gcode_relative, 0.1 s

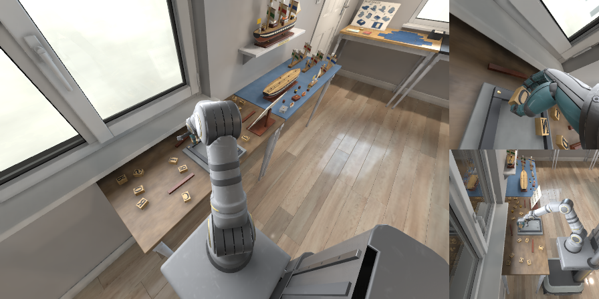R 508 -243 73, -1 0 -100, 88 -47 -1, 34, tips 12 15 105, 18 62 105, 3 62 105. Base. Head -48 50. Camera -9 100 698, 43 -48 -76, -75 -67 0

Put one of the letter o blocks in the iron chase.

G91 G1 X-9.9 Y-14.6 Z-0.5 A0.1 B-0.1 C5.8 S18.7
M100 (thumb) -0.2 1.5 -1.0
M100 (index) 0.1 -1.0 -0.2
